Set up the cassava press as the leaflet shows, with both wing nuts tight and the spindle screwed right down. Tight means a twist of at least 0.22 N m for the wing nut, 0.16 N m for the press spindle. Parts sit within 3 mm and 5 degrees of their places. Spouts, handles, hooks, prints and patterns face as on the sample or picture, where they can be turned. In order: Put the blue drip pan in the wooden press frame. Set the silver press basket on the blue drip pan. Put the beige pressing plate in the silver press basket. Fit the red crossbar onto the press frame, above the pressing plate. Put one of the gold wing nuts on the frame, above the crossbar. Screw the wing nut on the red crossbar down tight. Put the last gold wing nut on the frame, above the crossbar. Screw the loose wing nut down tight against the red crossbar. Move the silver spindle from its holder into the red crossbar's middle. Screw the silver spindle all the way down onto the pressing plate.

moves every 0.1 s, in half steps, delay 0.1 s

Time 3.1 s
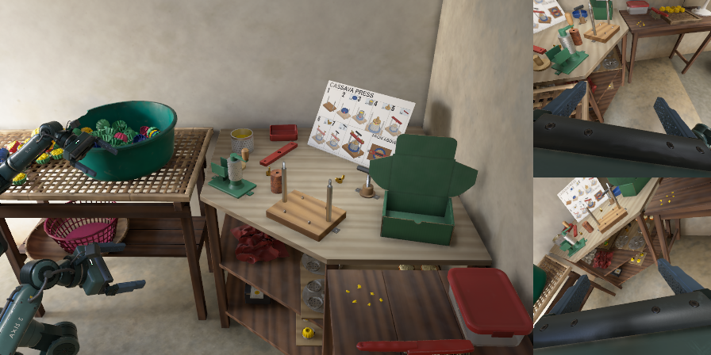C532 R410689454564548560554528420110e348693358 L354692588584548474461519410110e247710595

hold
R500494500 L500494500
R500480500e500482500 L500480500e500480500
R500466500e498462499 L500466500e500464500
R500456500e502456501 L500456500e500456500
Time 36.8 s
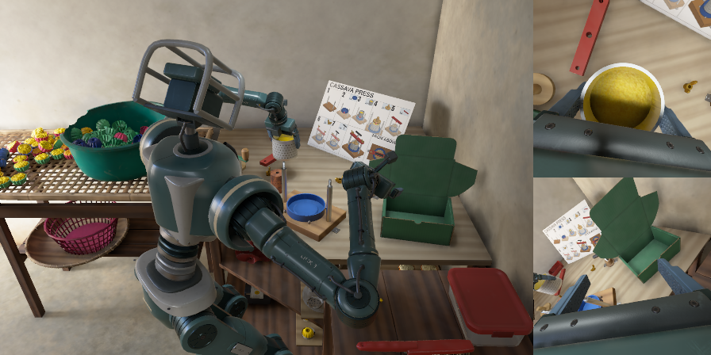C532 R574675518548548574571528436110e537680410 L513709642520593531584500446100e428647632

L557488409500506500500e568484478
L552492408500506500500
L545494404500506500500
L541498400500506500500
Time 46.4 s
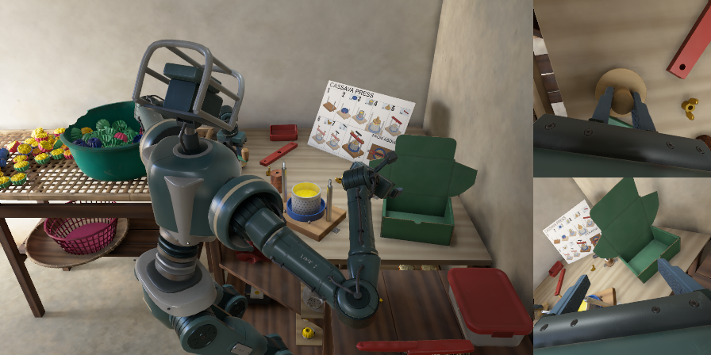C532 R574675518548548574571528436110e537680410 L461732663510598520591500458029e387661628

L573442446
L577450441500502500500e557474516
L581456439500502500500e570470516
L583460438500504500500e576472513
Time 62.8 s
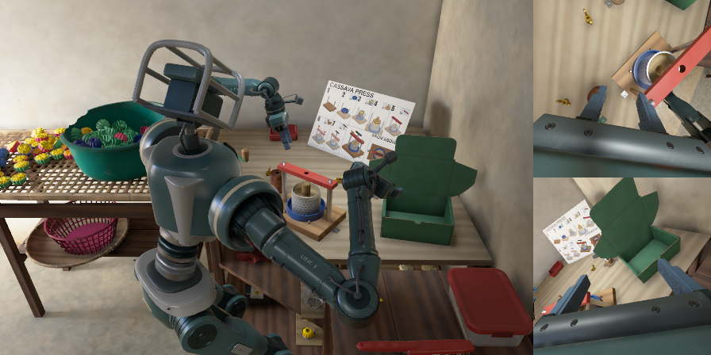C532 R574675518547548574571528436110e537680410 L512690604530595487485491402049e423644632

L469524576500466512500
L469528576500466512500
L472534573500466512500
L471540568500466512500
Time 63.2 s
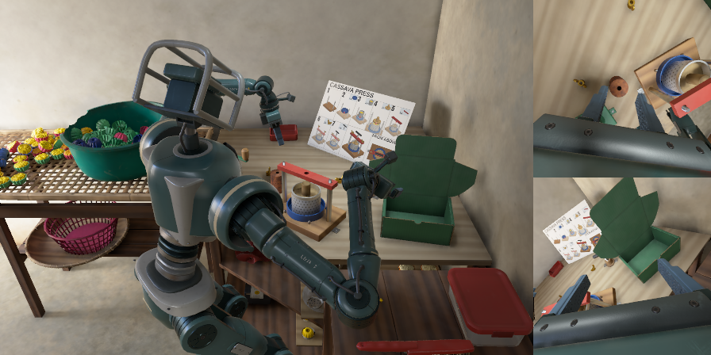C532 R574675518547548574571528436110e537680410 L504696623523597494515490402046e417647633

L473548563500466512500e494508501
L476556559500466512497
L479560553500466512500
L479568546500466512500
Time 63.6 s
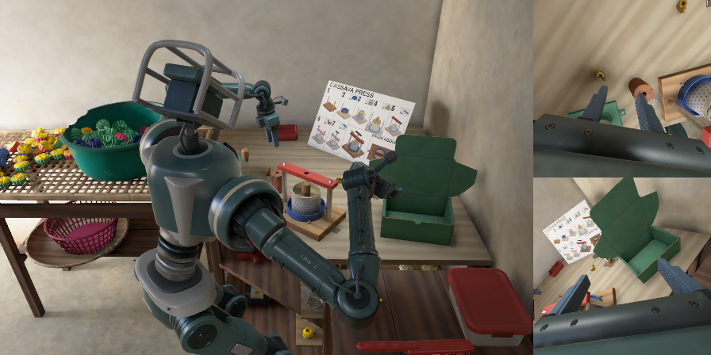C532 R574675518548548574571528436110e537680410 L498706638515599498541492409043e415650633

L483574535500466512500
L487578526500468512500
L491578516500468512500
L492574511500468509500
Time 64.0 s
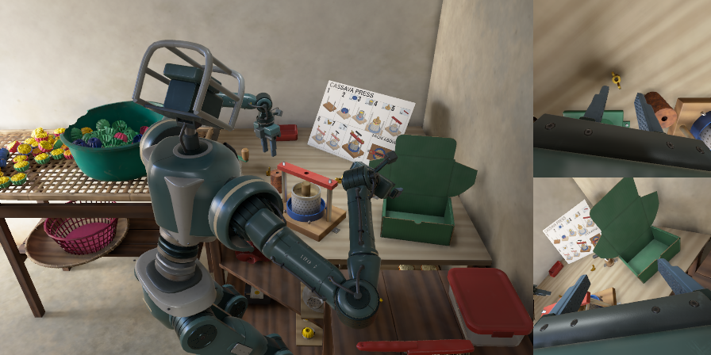C532 R574675518548548574571528436110e537680410 L495722646506600500564496423043e418655634

L497556506499476507500
L498534501500486504500e518504499
L499516498501494502500
L500504500
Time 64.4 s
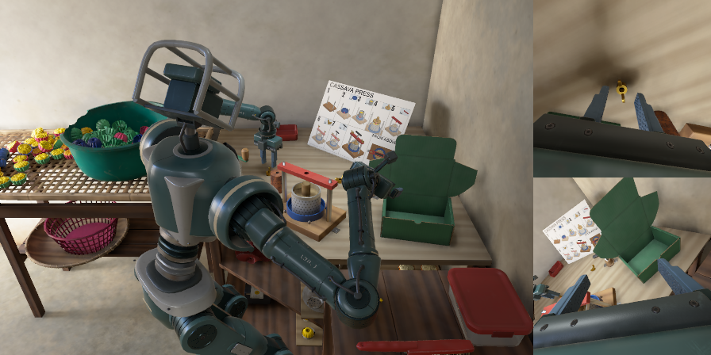C532 R574675518548548574571528436110e537680410 L494735648500600500577500436043e423658634

hold
hold
L498506496500498500500
L496518493
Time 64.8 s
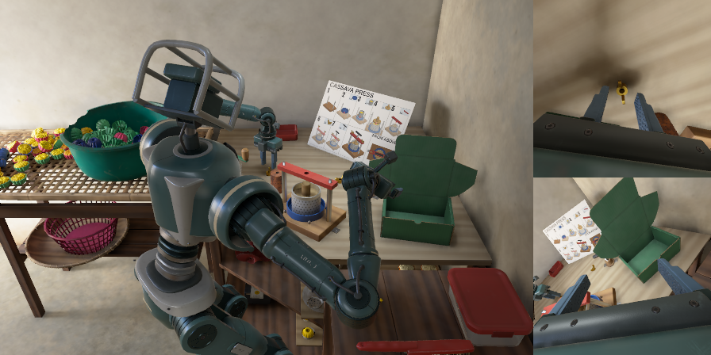C532 R574675518547548574571528436110e537680410 L494736648500600500578500437043e423658634

L496532493500498500500
L497540495
L499534498
L500524500
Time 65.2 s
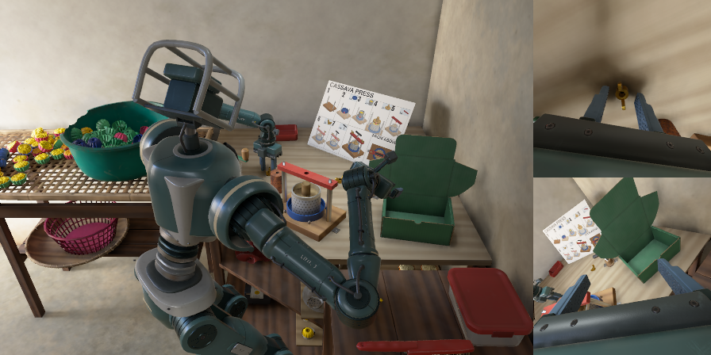C532 R574675518547548574571528436110e537680410 L493743646500600500578500438043e424661634

L500512500
hold
hold
L500500500500500500460
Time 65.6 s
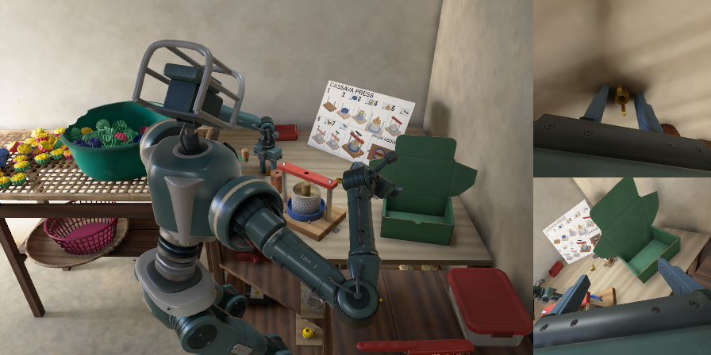C532 R574675518548548574571528436110e537680410 L493745646500600500578500438043e424662634

L500500500500500500460
L500500500500500500461
hold
hold
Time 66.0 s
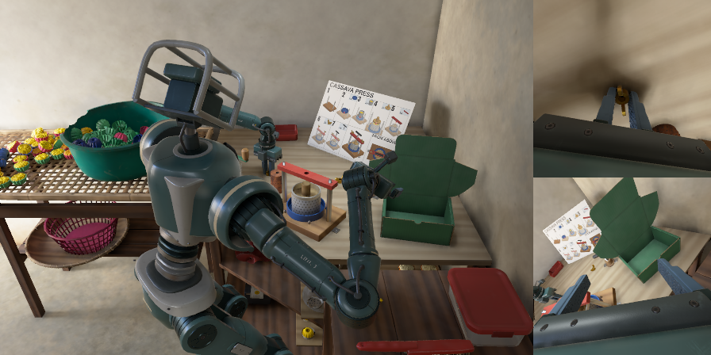C532 R574675518548548574571528436110e537680410 L493745646500600500578500438019e424662634

hold
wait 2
L500488500500502500500
L501474497500508500500
L502458492500518500500
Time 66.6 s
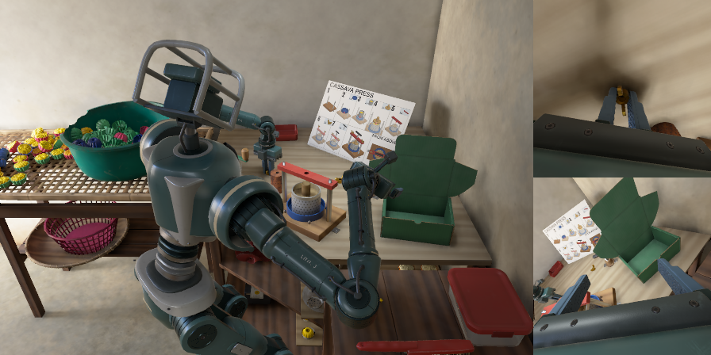C532 R574675518547548574571528436110e537680410 L493743646500600500577500437018e424662634

L503450489500528500500
L506446481500534500500
L506448474500534500500
L507450467498534501500
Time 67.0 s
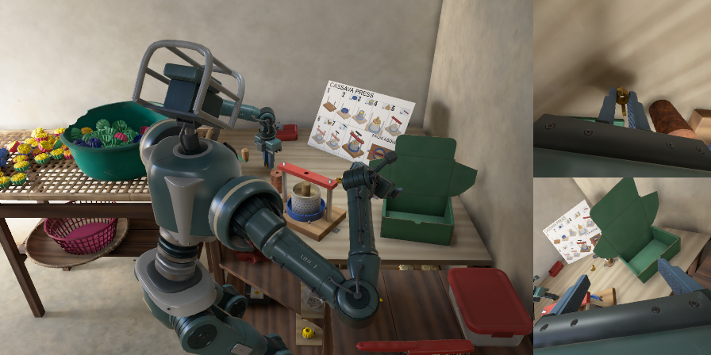C532 R574675518547548574571528436110e537680410 L494734644501600500564500423018e422658634

L508452464498536501500
L509454463500536500500
L508456461500536500500e505476497
L509458458500536500500
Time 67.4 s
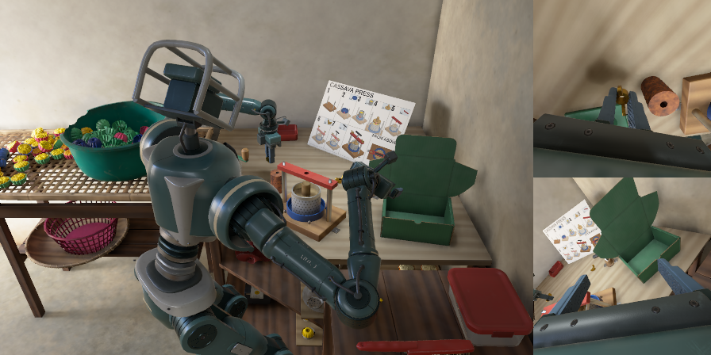C532 R574675518547548574571528436110e537680410 L495722635501600500538500408018e421654634

L509458458500534500500
L511460457498534501500
L510460456498536501500
L510462456500536500500
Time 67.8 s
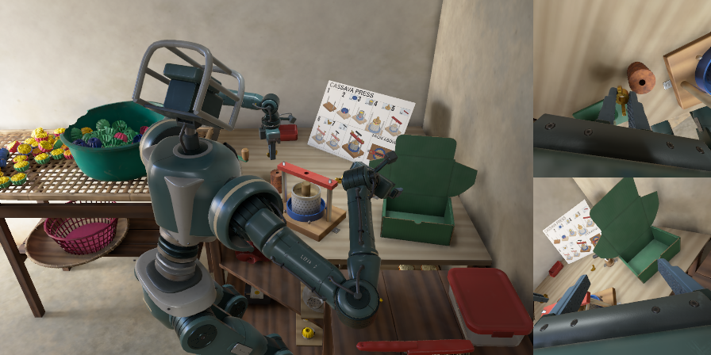C532 R574675518548548574571528436110e537680410 L497714626500600500515500401018e423650633

L509462454500534500500
L511462453498534501500
L512462455500536500500
L511466453500536500500
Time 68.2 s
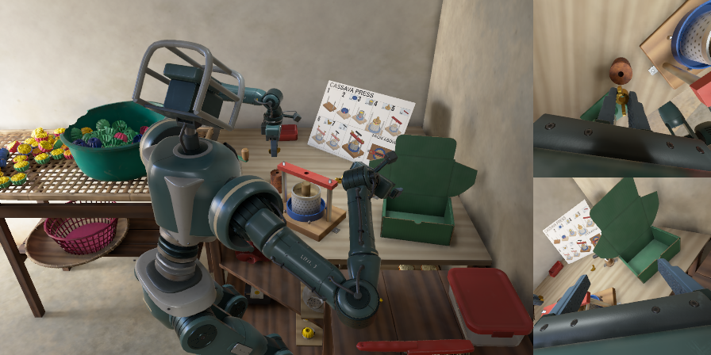C532 R574675518548548574571528436110e537680410 L500704615500600500484500401018e426646632

L509466454500536500500
L511466453498536501500
L511466453498534501500e524476489
L511468450500534500500
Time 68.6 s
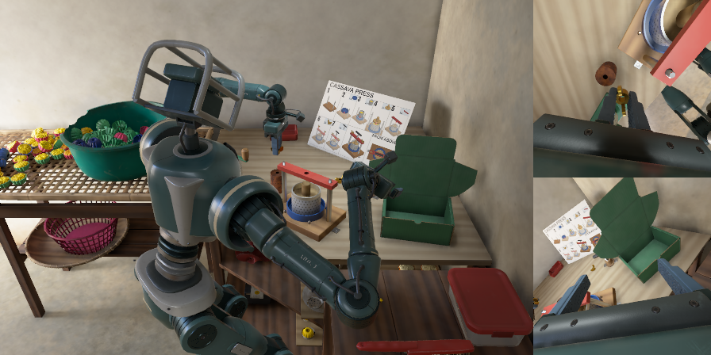C532 R574675518548548574571528436110e537680410 L502697605500600500458500409018e431643631

L510470449500534500500
L510480449500534500500
L511490453500532500500
L507502467498524501500
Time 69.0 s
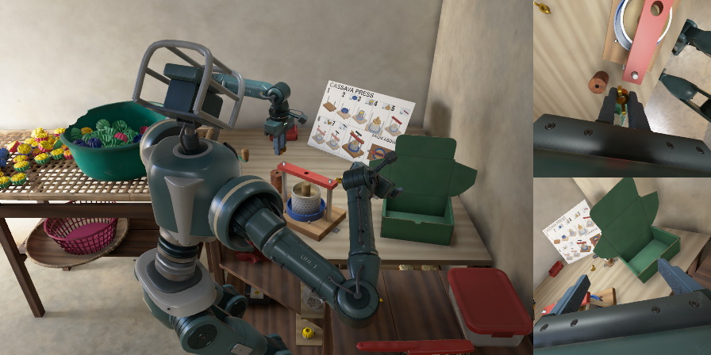C532 R574675518548548574571528436110e537680410 L504691595500600500438500422018e437639628

L505512484498516501500
L502510495
L500504500499502498500
hold
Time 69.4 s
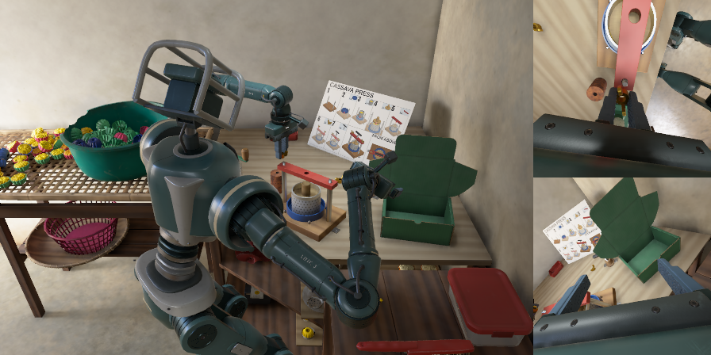C532 R574675518547548574571528436110e537680410 L505693590500600500428499431018e440639627

hold
L503504496
L505506493
L508510489502500499500
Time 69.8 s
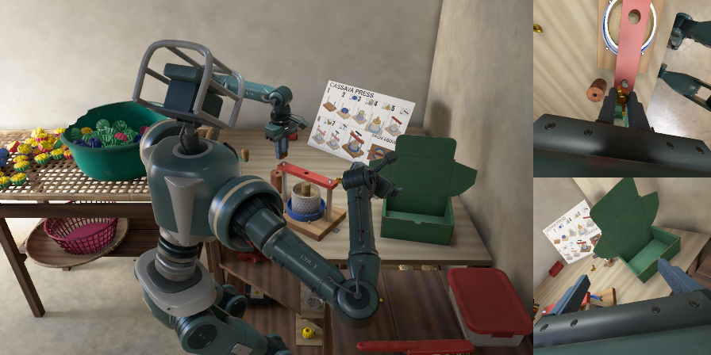C532 R574675518547548574571528436110e537680410 L505693589500600499428500431018e440639627

L509512488
L506514490
L503512496
L502512499
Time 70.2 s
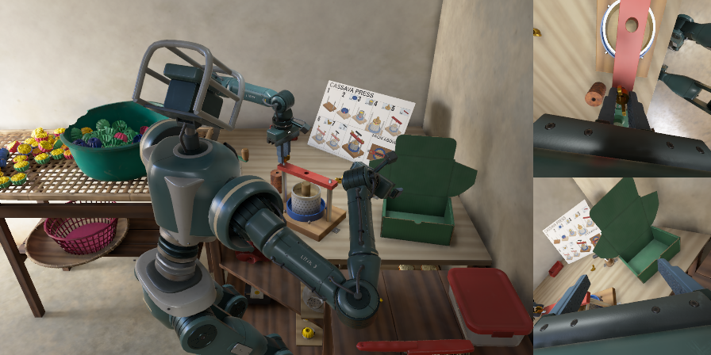C532 R574675518547548574571528436110e537680410 L507696587501600500428501431018e443640627

L500510500
hold
hold
L502502499500544500500
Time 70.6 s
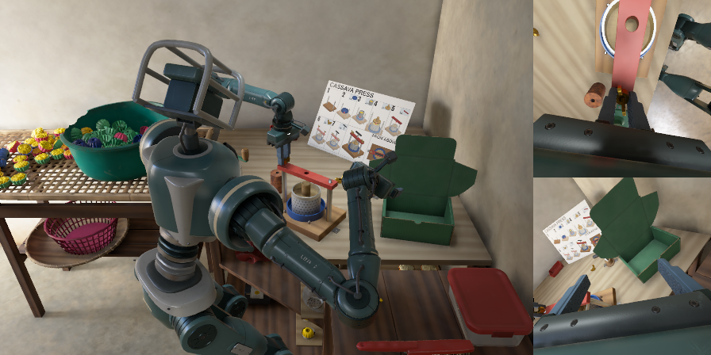C532 R574675518548548574571528436110e537680410 L507697587500600500428500431018e443641627

L499502498500586500500e501508502
L499502498500602500500
L499502498500598500528
L499502498500560500500
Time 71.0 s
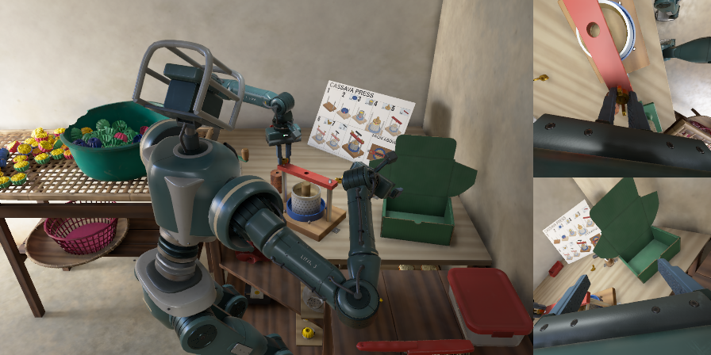C532 R574675518547548574571528436110e537680410 L507697587501600500401501484018e443642627

L499502498500522500500
hold
hold
hold
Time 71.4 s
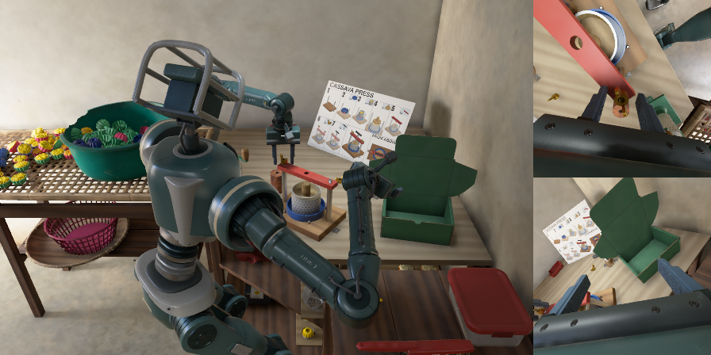C532 R574675518548548574571528436110e537680410 L507698587501600500400501502046e443644627

L502500504500498500500
L509496520500494500500
L519494535500490500500
L530496534500488500500
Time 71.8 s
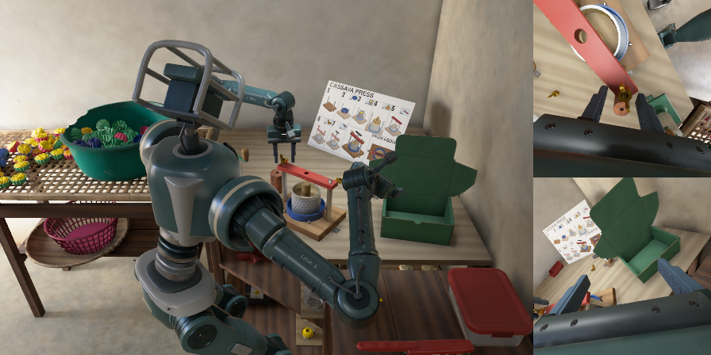C532 R574675518548548574571528436110e537680410 L508697590501600500400501499046e443644627

L536500524500488500500e520494491
L539500508502488499500
L539498492502488499500
L529500477500488500500
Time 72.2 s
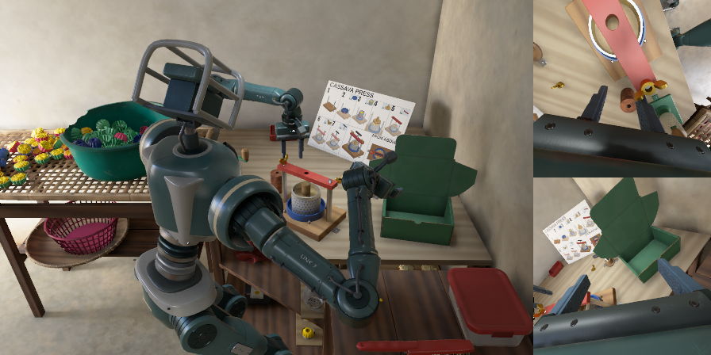C532 R574675518548548574571528436110e537679410 L516697594501600500401501490047e447643626

L515500469500488500500
L505500463499488498500
L499500462499488498500
L484500468500488500500
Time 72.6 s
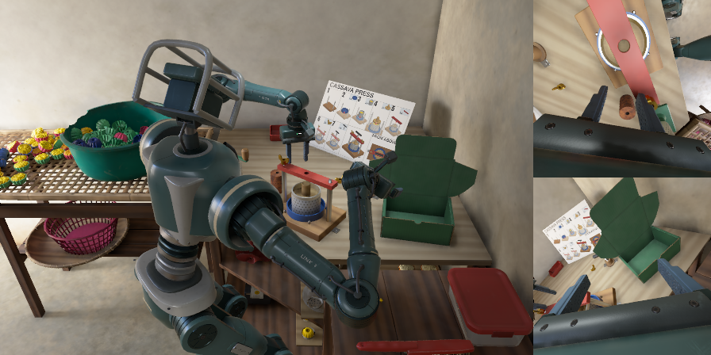C532 R574675518547548574571528436110e537679410 L519697587501600500402501481046e452643623

L469500481500488500500
L459502495500488500500
L458502507500488500500
L467500523500488500500
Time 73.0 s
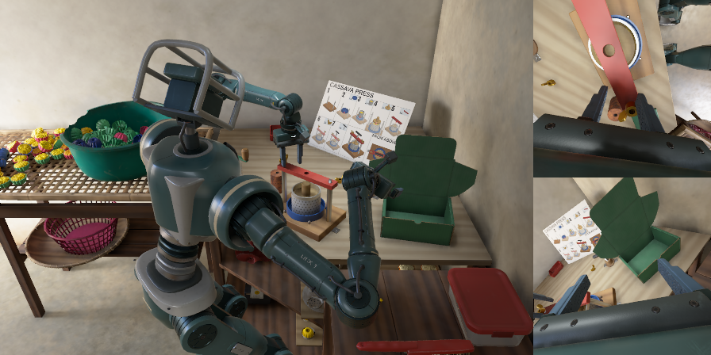C532 R574675518547548574571528436110e537679410 L512697584501600501404501472046e450642624

L478500535500488500500
L486500542501488502500
L495500544501488502500
L511500540500488500500
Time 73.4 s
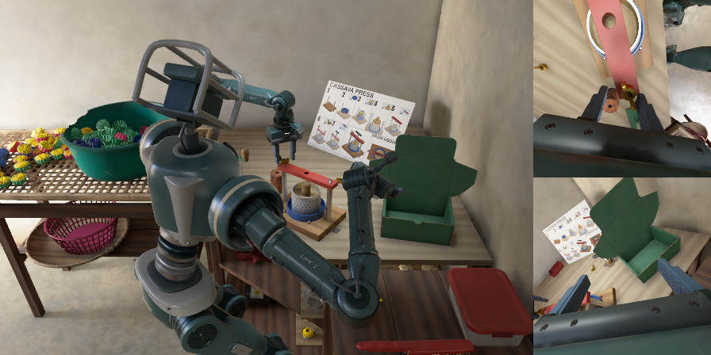C532 R574675518547548574571528436110e537679410 L508697591501600501407501463047e443643627

L527500528500488500500
L538500515500488500500e524494489
L539500501500488500500
L532500487500488500500
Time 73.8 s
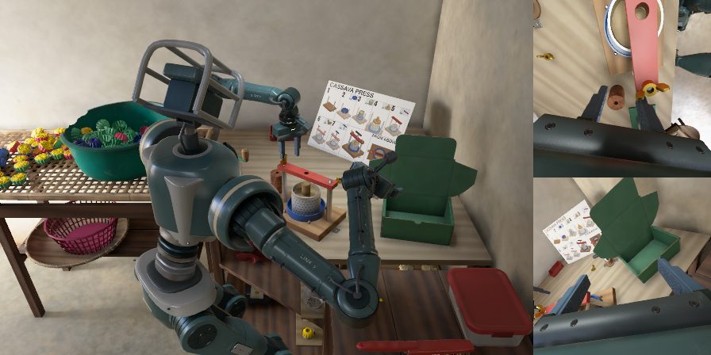C532 R574675518548548574571528436110e537680410 L514697596501600500411501454047e444643627

L522500474500488500500
L516500466500488500500
L508500461499488498500
L491502464499488498500
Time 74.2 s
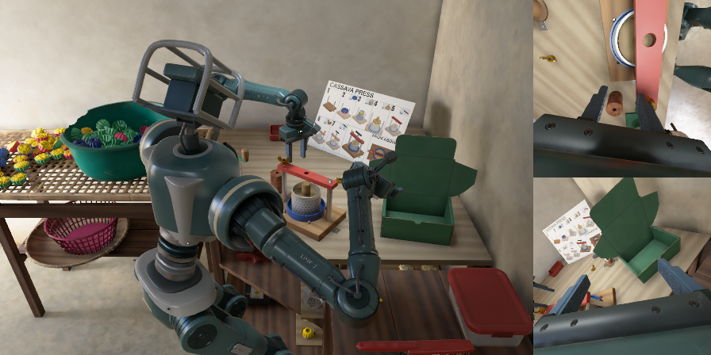C532 R574675518548548574571528436110e537680410 L518697591500600500416500446046e450642624

L473500472500488500500
L463500486500488500500
L458500498500488500500
L462500514500488500500
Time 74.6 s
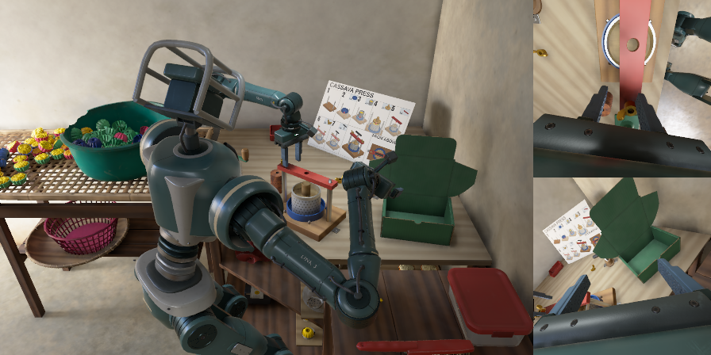C532 R574675518547548574571528436110e537680410 L513697586501600500421501439046e449641624

L470502528500488500500
L475502537501488502500
L483500539501488502500
L501500538500488500500
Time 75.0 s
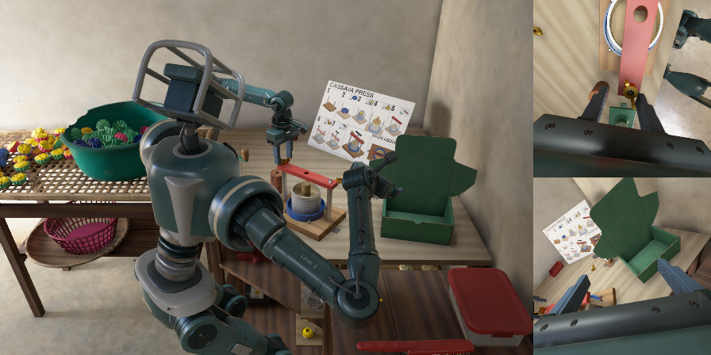C532 R574675518547548574571528436110e537680410 L506697592501600501427501432047e441642628

L518500536500488500500e500498500
L531500524500488500500e517494493
L539500508500488500500
L536500494500488500500
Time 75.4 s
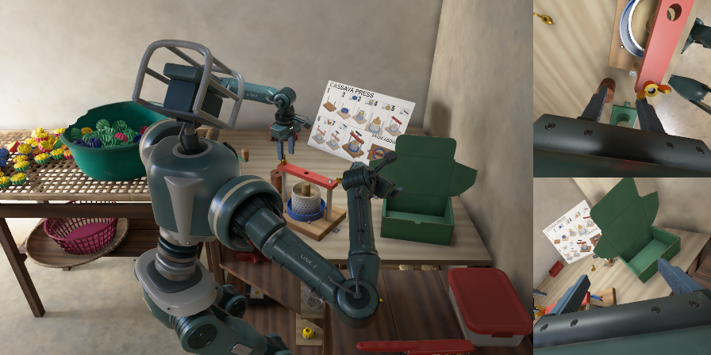C532 R574675518548548574571528436110e537679410 L509697598501600500433501426047e440642628

L529500482500490500500
L524500473501488497500
L519500469499488498500
L511500478500494500500
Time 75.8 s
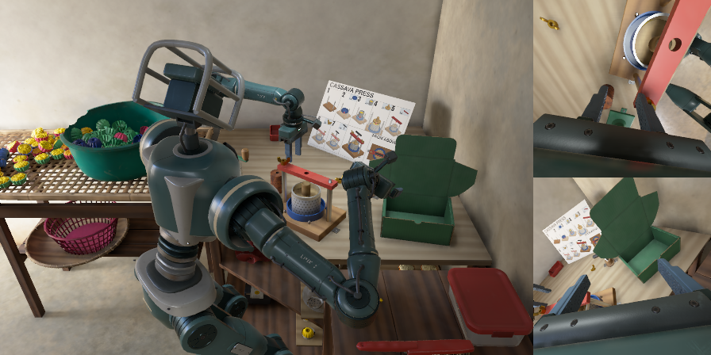C532 R574675518548548574571528436110e537680410 L516697594501600500440501420046e447641625

hold
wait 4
L498502501
hold
hold
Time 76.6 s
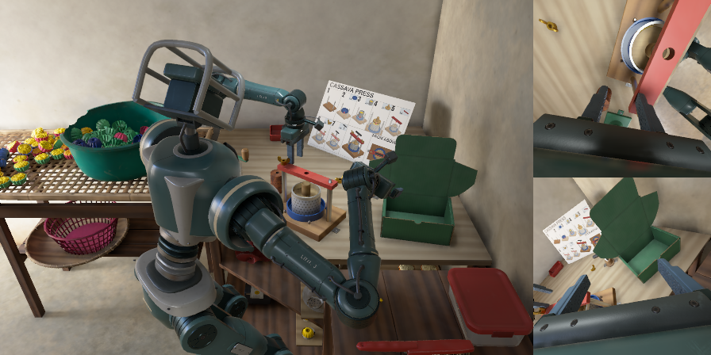C532 R574675518547548574571528436110e537680410 L517697592501600500442501419046e449641624

hold
L489500483500494500500
L477500471500488500500
L464500476500488500500
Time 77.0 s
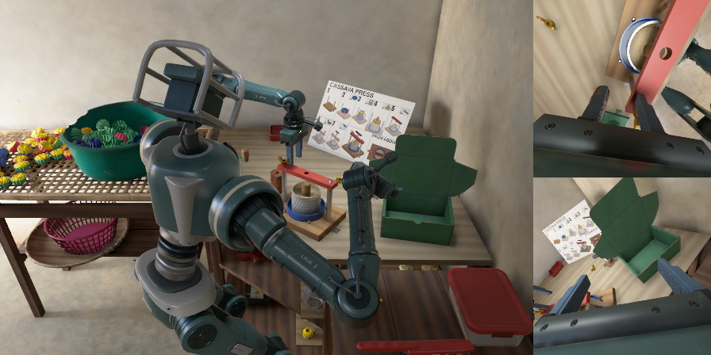C532 R574675518547548574571528436110e537680410 L516698591501600500443501418046e449641624

L459500488500488500500
L459500504500488500500
L460500515498488501500
L464500527498488501500
